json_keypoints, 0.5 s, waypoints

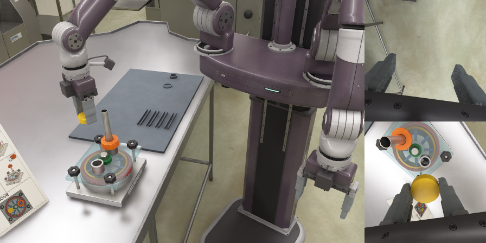R 534 -301 1093, 0 0 -100, 23 97 0, 45. L 380 314 991, -1 0 -100, 0 100 0, 94. Base. Camera 1034 423 1630, -65 -51 -56, -60 80 -3
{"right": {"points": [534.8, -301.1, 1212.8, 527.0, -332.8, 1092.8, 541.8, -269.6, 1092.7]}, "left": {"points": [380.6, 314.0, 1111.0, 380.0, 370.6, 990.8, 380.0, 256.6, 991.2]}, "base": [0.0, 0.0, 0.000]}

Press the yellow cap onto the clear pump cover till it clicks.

{"right": {"points": [531.4, -303.9, 1213.4, 525.2, -330.4, 1093.3, 537.7, -276.9, 1093.5]}, "left": {"points": [377.4, 311.4, 1112.7, 377.2, 368.2, 992.6, 377.1, 254.2, 992.8]}}
